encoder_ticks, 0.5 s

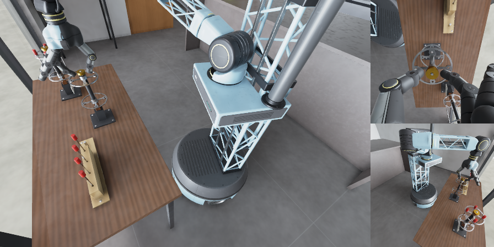R joints 61 71 98 107 111 -92 -146, 666 -84 1032, 0 0 -100, 97 22 0, 39, tips 0 -32 176, 30 125 157, 0 30 178, -30 125 157. Torso joints 472. Base. Camera 396 605 1422, -18 -64 -75, -98 21 5
2748,2855,3160,3261,3307,1006,384,39,0,-32,176,30,125,157,0,30,178,-30,125,157,472,0,0,2048

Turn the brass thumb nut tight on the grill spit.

2748,2855,3160,3261,3307,1006,383,14,0,-23,176,30,124,157,0,21,178,-30,125,157,472,0,0,2048
